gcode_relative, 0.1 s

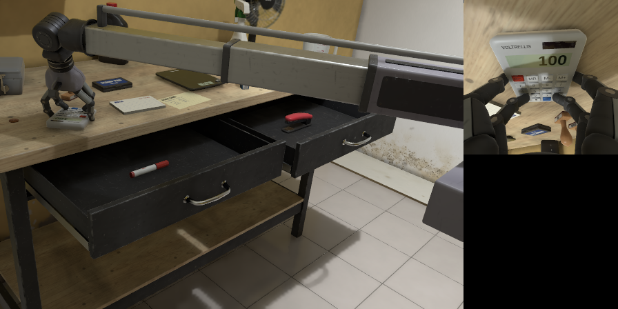R 1034 437 179, 25 -26 -93, 71 70 0, 91, tips 18 -54 146, 18 53 146, -18 26 145, -18 -26 145. Camera -59 961 645, 61 -66 -44, -70 -71 9

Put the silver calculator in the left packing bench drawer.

G91 G1 X0.1 Y0.0 Z10.2 A-0.1 B-0.1 C0.0 S75.9
M100 (index) 0.0 -1.1 0.0
